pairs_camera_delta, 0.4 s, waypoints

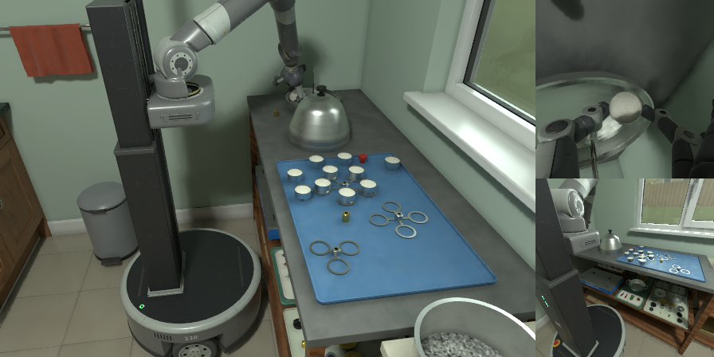R 129 -401 1868, 13 48 87, -48 -74 48, 45, tips 0 -35 176, 30 126 156, 0 34 178, -30 126 156. Base. Camera 1508, -2 -84 -54

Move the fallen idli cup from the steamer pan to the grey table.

position x=-19 y=-40 z=-34 rotation rx=-6.9 ry=-4.7 rz=+4.9 grip=-15 thumb thumb_x=+0 thumb_y=+10 thumb_z=-2 index index_x=+0 index_y=+0 index_z=+0 middle middle_x=+0 middle_y=-17 middle_z=-4 ring ring_x=+0 ring_y=+0 ring_z=+0 | base forward=+0 left=+0 turn_left=+0.0
